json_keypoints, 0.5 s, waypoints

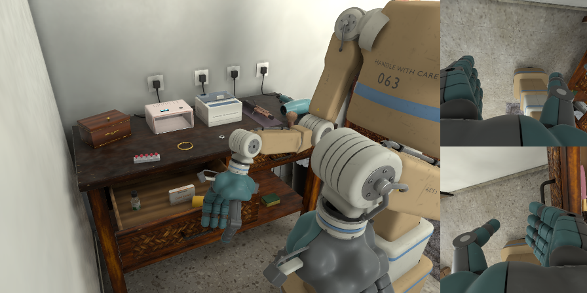R 582 -162 135, 37 15 -92, -25 -93 -25, 61, tips 0 -45 180, 43 42 183, 14 42 183, -14 42 183, -43 42 183. L 654 243 333, 0 0 -100, 0 -100 0, 156, tips 0 97 180, 43 -93 183, 14 -93 183, -14 -93 183, -43 -93 183. Camera 935 413 783, -45 -75 -48, -86 51 0
{"right": {"points": [537.4, -180.4, 245.3, 592.4, -124.3, 145.8, 572.1, -200.5, 125.1], "thumb": [0.0, -44.9, 180.0], "index": [42.7, 42.4, 183.5], "middle": [14.2, 42.4, 183.5], "ring": [-14.2, 42.4, 183.5], "little": [-42.7, 42.4, 183.5]}, "left": {"points": [653.9, 242.4, 452.7, 653.7, 154.4, 332.6, 653.6, 330.8, 332.9], "thumb": [0.0, 96.6, 180.2], "index": [42.7, -93.4, 183.4], "middle": [14.2, -93.4, 183.4], "ring": [-14.2, -93.4, 183.4], "little": [-42.7, -93.4, 183.4]}}

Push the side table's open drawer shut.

{"right": {"points": [535.0, -161.7, 159.7, 602.0, -95.0, 75.2, 593.0, -171.5, 47.4], "thumb": [0.0, -45.9, 180.0], "index": [42.7, 41.8, 183.4], "middle": [14.2, 43.0, 183.5], "ring": [-14.2, 43.0, 183.5]}, "left": {"points": [653.9, 242.7, 452.6, 653.9, 154.7, 332.5, 653.8, 331.1, 332.7]}}
